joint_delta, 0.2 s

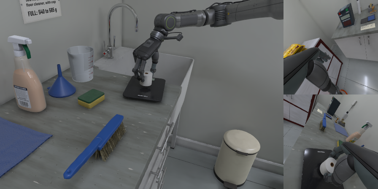R joints -5 72 101 80 -52 -14, 511 -598 73, 1 0 -100, 94 34 1, 47, tips 18 23 148, 28 88 149, 7 88 149, -12 51 66, -26 49 61. L joints 36 53 98 49 -93 16, 688 495 241, 0 0 -100, -100 0 0, 114, tips 18 13 147, 25 -124 148, 5 -124 149, -15 -125 145, -33 -123 122. Torso joints 832. Camera 912 176 468, -39 -78 -49, -91 42 5

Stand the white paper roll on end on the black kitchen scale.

R498496498498501497485t501516497i499492499m500492498r500500500l501499500 L500500501500500501500
